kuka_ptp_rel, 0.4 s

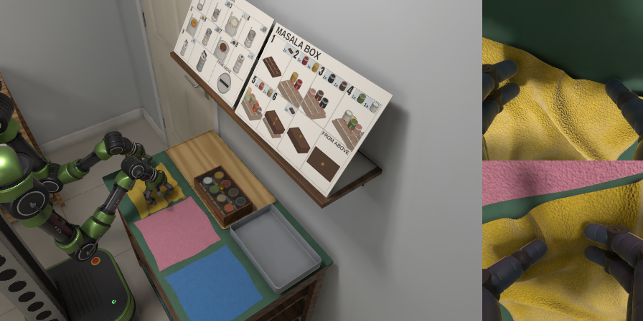R joints -17 5 121 -16 -89 -159, 505 -121 24, 0 0 -100, -99 15 0, 34, tips 0 -23 142, 12 28 145, -12 28 145. L joints -25 6 119 -21 -90 -153, 495 70 25, 0 0 -100, 99 15 0, 82, tips 0 50 146, 12 -50 147, -12 -49 147. Torso joints 508. Base. Camera 228 -1177 1343, 38 58 -72, 84 -55 0

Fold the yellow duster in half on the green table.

R: PTP_REL {A1 0.04, A2 0.41, A3 0.25, A4 0.03, A5 -0.62, A6 -0.22}
R: GRIP(51.2)
R: SET_thumb({thumb_x 0.0, thumb_y -20.1, thumb_z 5.8})
R: SET_index({index_x 0.0, index_y 14.3, index_z 3.2})
R: SET_middle({middle_x 0.0, middle_y 13.8, middle_z 3.2})
L: PTP_REL {A1 -0.06, A2 0.51, A3 0.08, A4 -0.04, A5 -0.56, A6 -0.17}
L: GRIP(64.7)
L: SET_thumb({thumb_x 0.0, thumb_y -6.5, thumb_z -0.5})
L: SET_index({index_x 0.0, index_y 4.9, index_z 0.0})
L: SET_middle({middle_x 0.0, middle_y 4.8, middle_z 0.0})
